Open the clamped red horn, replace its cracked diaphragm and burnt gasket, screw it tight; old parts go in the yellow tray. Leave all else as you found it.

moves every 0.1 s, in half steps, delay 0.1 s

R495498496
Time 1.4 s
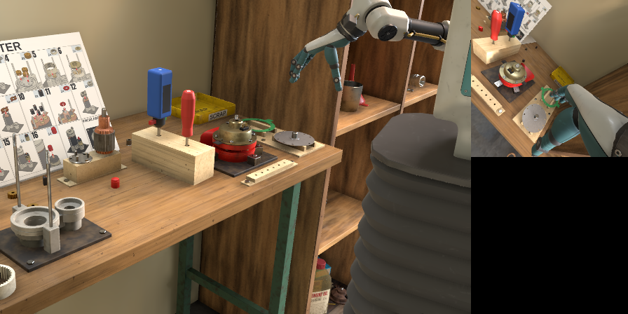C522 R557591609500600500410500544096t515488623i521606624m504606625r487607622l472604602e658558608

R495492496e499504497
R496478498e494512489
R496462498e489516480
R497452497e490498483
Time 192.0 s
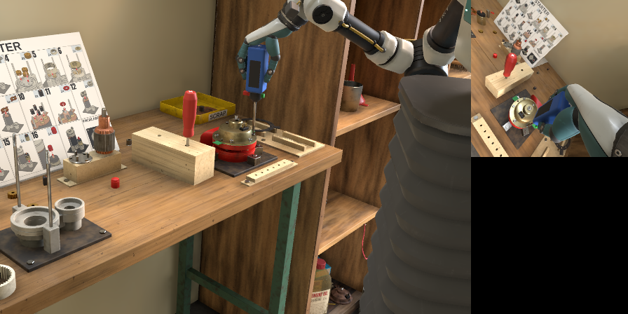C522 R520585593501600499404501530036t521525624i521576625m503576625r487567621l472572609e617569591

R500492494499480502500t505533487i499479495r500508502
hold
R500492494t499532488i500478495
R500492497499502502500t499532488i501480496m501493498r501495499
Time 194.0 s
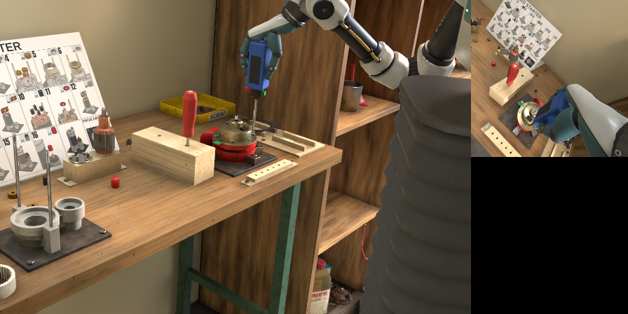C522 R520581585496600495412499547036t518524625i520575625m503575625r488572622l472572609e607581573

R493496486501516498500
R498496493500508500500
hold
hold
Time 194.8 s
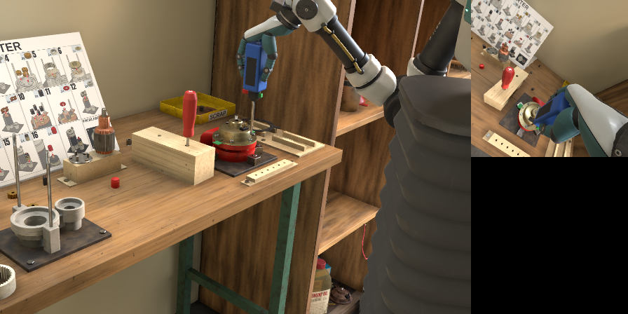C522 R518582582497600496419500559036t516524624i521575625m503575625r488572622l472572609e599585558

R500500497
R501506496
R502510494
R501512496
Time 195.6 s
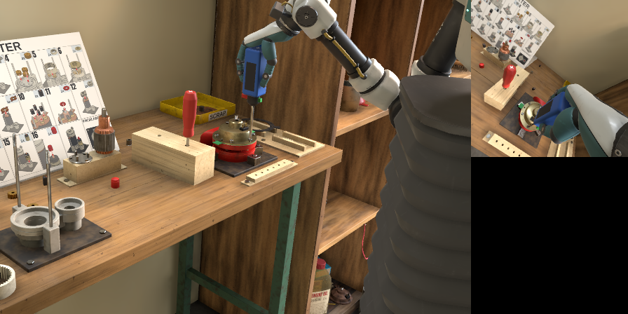C522 R518585582496600497419498559036t516524624i521574625m503575625r488572622l472572609e601586557

R500520500
R500516500
hold
Rt501534488r500496499
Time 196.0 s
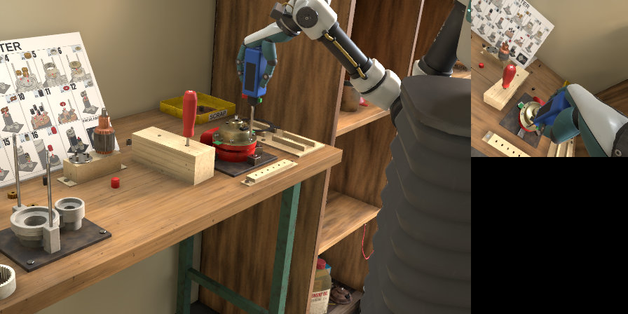C522 R518585582496600497419498559036t517524624i521574625m503575625r487571621l472572609e601586557

hold
hold
hold
hold
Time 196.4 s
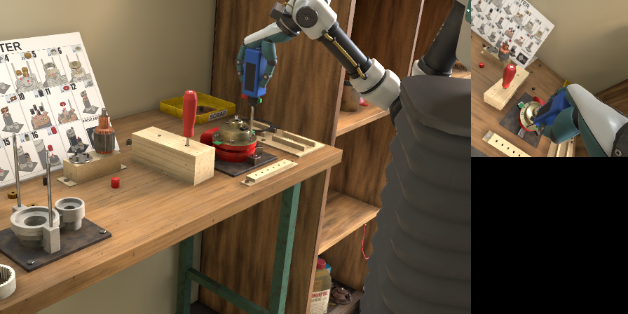C522 R518585582496600497419499559036t517524624i521574625m503575625r487571621l472572609e601586557

hold
hold
hold
hold
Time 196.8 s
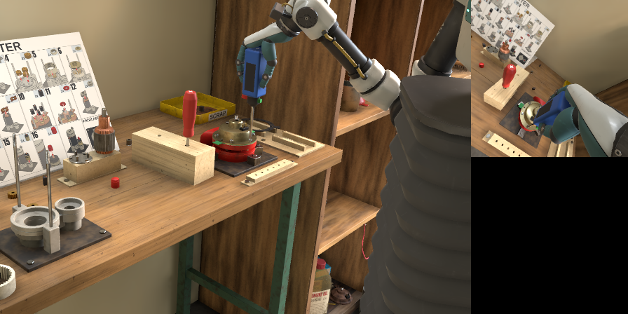C522 R518585582496600497419499559036t517524624i521574625m503575625r487571621l472572609e601586557

hold
hold
hold
hold
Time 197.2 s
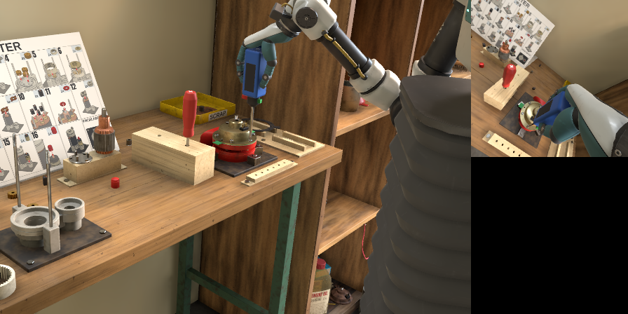C522 R518585582496600497419499559036t517524624i521574625m503575625r487571621l472572609e601586557

hold
hold
hold
hold
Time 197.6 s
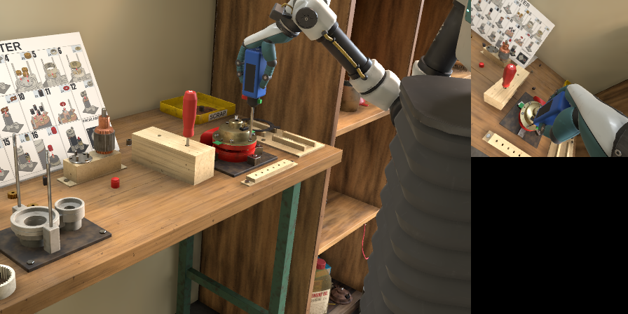C522 R518585582496600497419499559036t517524624i521574625m503575625r487571621l472572609e601586557

hold
hold
R500510497
hold
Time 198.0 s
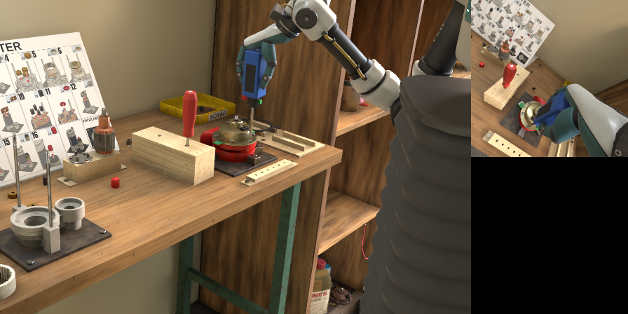C522 R518586582496600497419499559036t517524624i521574625m504575625r487572621l472572609e602586557

R500512497
hold
hold
R501510498
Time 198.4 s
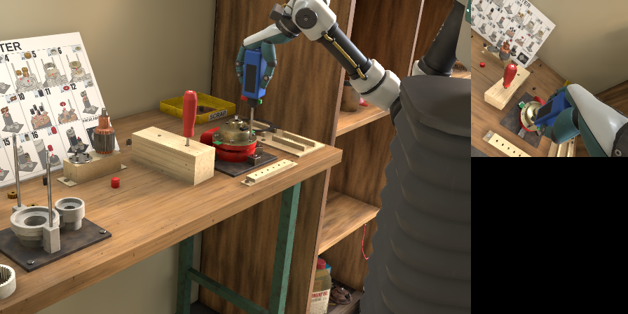C522 R518586582496600496419499558036t513524624i522574625m504576625r487573621l472572609e601586557

Rt510534488i498484496m500486497r502495499
Rt513534488
Rt516534488m499485496
hold
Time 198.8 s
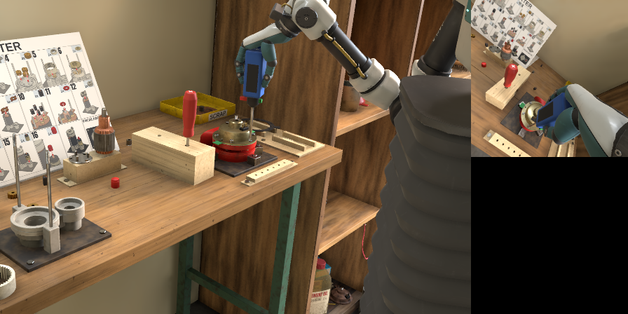C522 R518586582497600496418499557036t508524623i522573625m506578625r487572621l472572609e601586558

Rt517534487m498485496r501496499
R501512498
Rt518535487
hold
Rt519535486
Rt520535486
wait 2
R500500497
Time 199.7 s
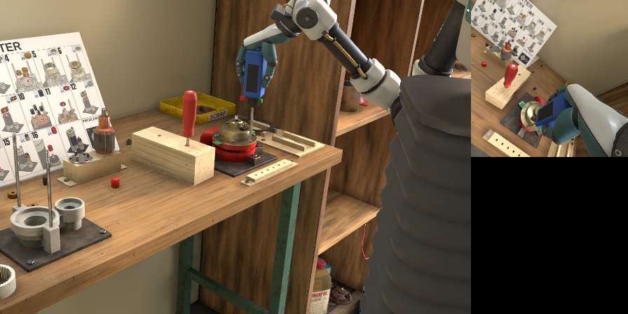C522 R518586582497600497418499557036t510524624i522573625m505578625r487572621l472572609e602586558

R500490497498504499500
R500490497499492502500
R503490497499478502500
R504490495500472500500t519535486m498485496r500497500
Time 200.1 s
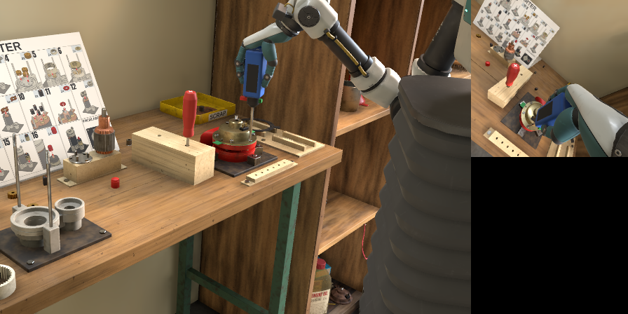C522 R518585582497600496414500551037t513524624i522574625m505578625r487571621l472572609e603585560

R502490494502470501500
R502490494500470503500
R502490494499470502500i498481496m500488497
R502490494500468500500t509534487r500504501
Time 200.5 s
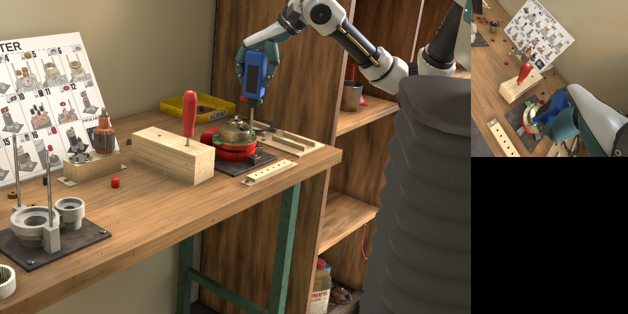C522 R519585582498600496404500528036t522525624i521576625m503575625r487566621l472572609e609581574

R502490494499470502500t505533487i499480495r500507502
R502490494499482502500
Rt499531488m500492497r501499500
Rt498531488m501493498r501494498
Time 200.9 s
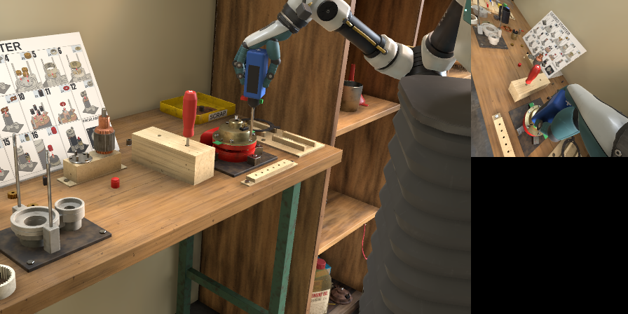C522 R519585581499600495400499510033t528526624i519576625m502572625r487572623l472572609e615574585

Rt496531488
Rt495531488r500499500
hold
R499498502t494532488
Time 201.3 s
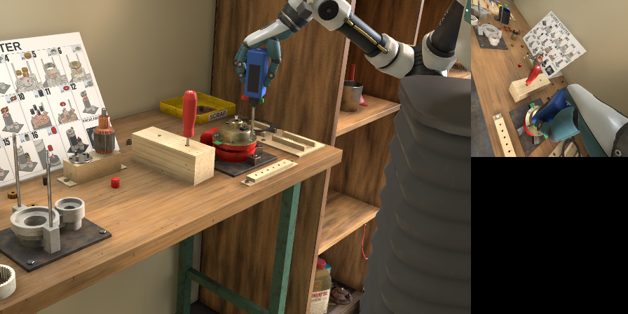C522 R519585581499600495401500510034t526525624i519576625m503573625r487568621l472572609e615574586

R497498500
R498498499t494532488i501480496m501492498r500501500
hold
Rt495532488i501481496r501498499
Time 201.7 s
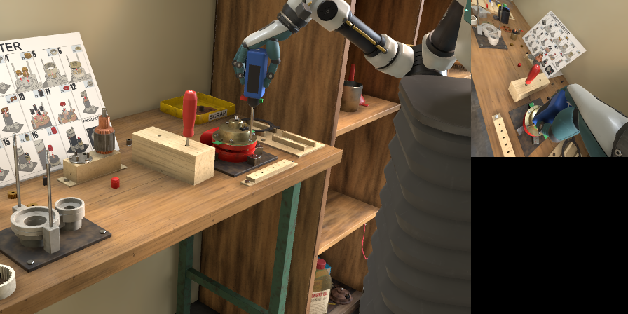C522 R519585582499600495401500510035t523525624i519576625m503574625r487570622l472572609e615573586

Rt495532488r501495499
R500492497500498500500
R500484497500496500500
R500480497500496500500
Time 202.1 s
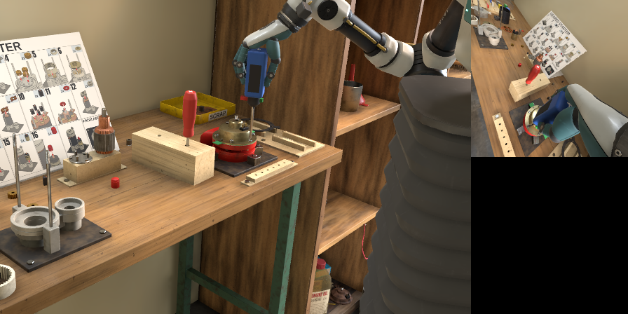C522 R519584582499600495400500509035t520524625i520575625m503575625r488571622l472572609e615573587

R498482496
R495486496500502500500
R491490492500508500500t496533487m501490497r501494498
R485494487499518502500
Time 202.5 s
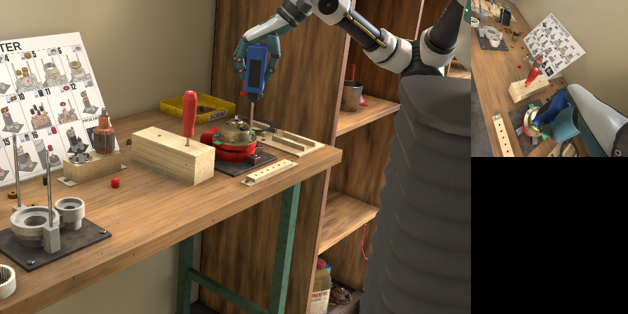C522 R518582582499600494400500510035t520524625i520575625m503575625r487571622l472572609e614572589

R478494483499528502500
R475494483497532500500
R472494486498534499500
R471496494500534500500
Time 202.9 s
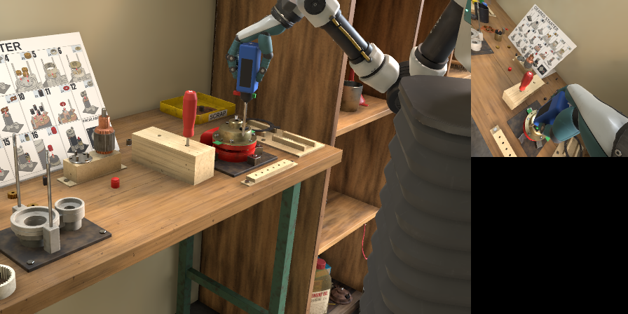C522 R514582579498600493405500530036t518524625i520575625m503575625r488571622l472572609e603581572

R473496498502534501500
R479496500503530500500
R483496498501522498500
R489496498500512500500
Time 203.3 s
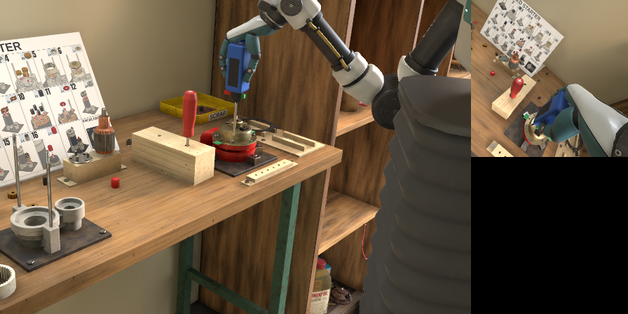C522 R508582579496600494414500552036t518524625i520575625m503575625r488571622l472572609e591584555

hold
hold
Rt497533487i501482496r501494498
R503494497
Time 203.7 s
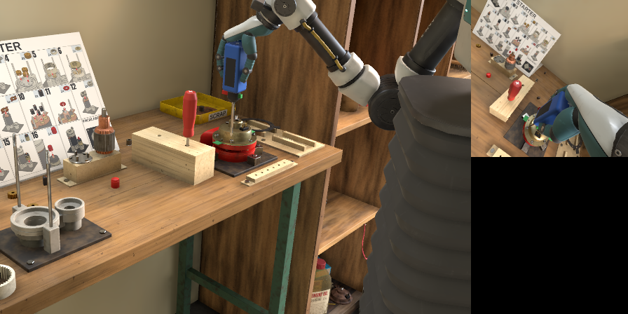C522 R507582579496600494416500554036t518524625i520575625m503575625r488572622l472572609e589584553

hold
hold
R504492495
hold
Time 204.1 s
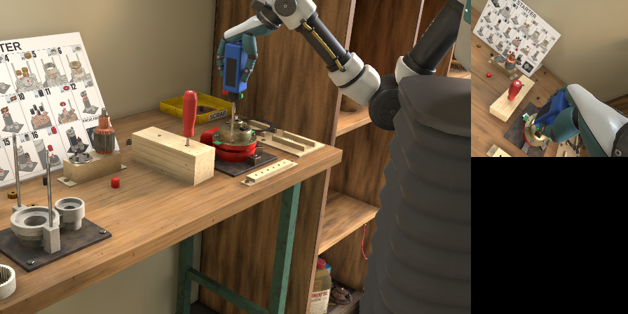C522 R507582579496600494416500554036t516524624i521574625m503575625r488573622l472572609e589584553

hold
R501494496500502500500t500534487i500484496r500494499
hold
hold
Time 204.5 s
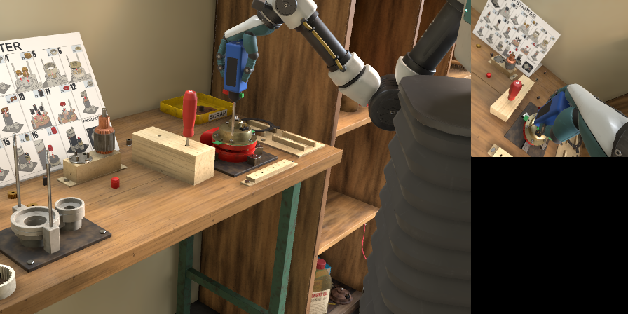C522 R507581578496600493416500555036t516524624i521574625m503575625r488573622l472572609e589584552

R501498496
R501504493
R499508492
R500510494
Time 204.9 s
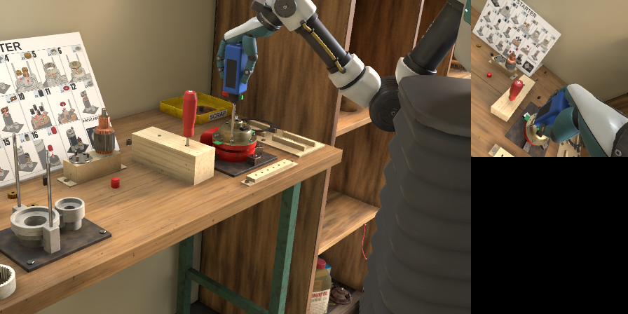C522 R507583578496600493417500555036t516524624i521574625m503576625r487573622l472572609e589584551

R501512496
R503516497t501533487
R503522497
R501524498
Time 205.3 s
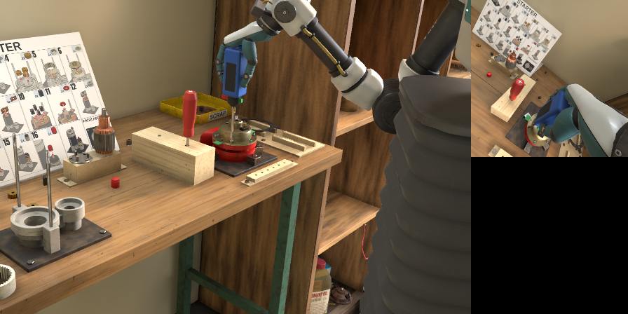C522 R507585578495600494417499555036t516524624i521574625m503575625r487572622l472572609e590585550

R500522497t503534488i499483497r500495499
R500518497
R500516497
hold
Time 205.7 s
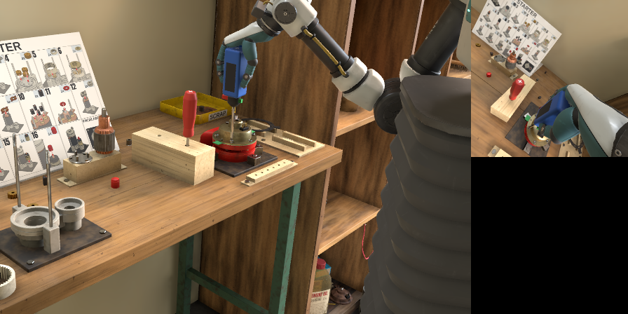C522 R507585578495600494417499555036t517524624i521574625m503575625r487572621l472572609e591585550

hold
hold
hold
hold
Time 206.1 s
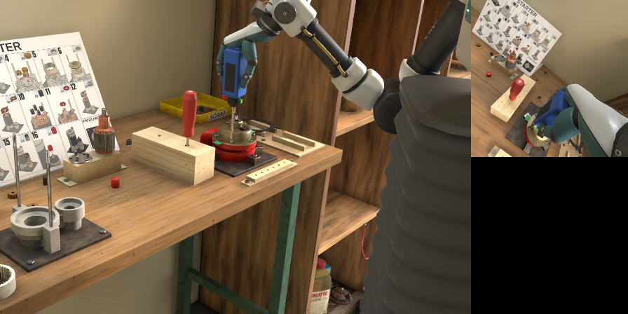C522 R507585578495600494417499555036t517524624i521574626m503575625r487572621l472572609e591585550

hold
hold
hold
hold
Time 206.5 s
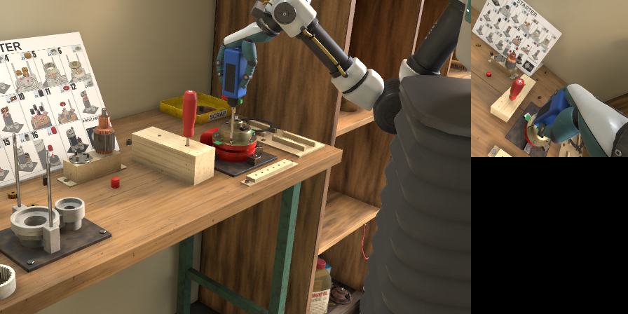C522 R507585578495600494417499555036t517524624i521574626m503575625r487572621l472572609e591585550

hold
hold
hold
hold
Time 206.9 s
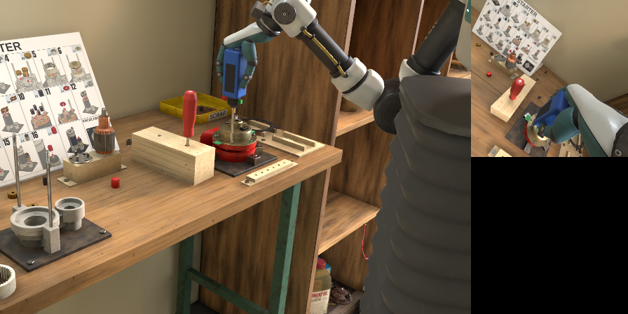C522 R507585578495600494417499555036t517524624i521574626m503575625r487572621l472572609e591585550

hold
hold
hold
hold
